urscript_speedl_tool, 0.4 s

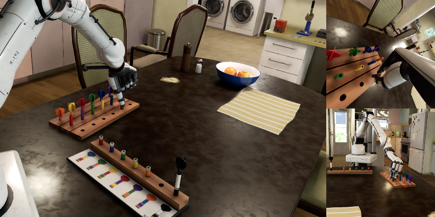R -111 600 1241, 25 97 0, -1 1 100, 1, tips 21 48 177, 23 78 179, 9 62 102, -14 57 91, -30 56 82. Camera 659, 5 45 89, 99 -11 0

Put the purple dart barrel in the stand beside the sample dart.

speedl(in_tool([-0.003, -0.002, -0.016, 0.00, 0.00, 0.00]), a=5)
rq_move(255)
set_thumb([-0.001, 0.005, -0.002])
set_index([0.003, -0.007, -0.002])
set_middle([0.000, 0.000, -0.014])
set_ring([0.000, 0.002, -0.011])
set_little([0.001, 0.002, -0.006])
